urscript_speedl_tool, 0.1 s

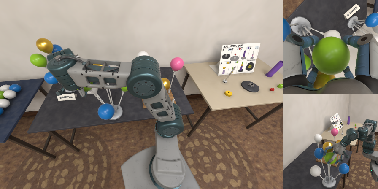R -314 427 457, -25 83 50, -20 -55 81, 89, tips 0 -53 157, 54 0 157, 0 55 158, -54 0 158. Base. Camera 1564, 0 75 66, 100 0 0

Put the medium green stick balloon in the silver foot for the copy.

speedl(in_tool([-0.015, -0.013, 0.032, 0.08, 0.00, 0.03]), a=5)
rq_move(137)
set_thumb([0.000, 0.000, 0.000])
set_index([0.000, 0.000, 0.000])
set_middle([0.000, 0.000, 0.000])
set_ring([0.000, 0.000, 0.000])
set_base([0.000, 0.000, 0.00])
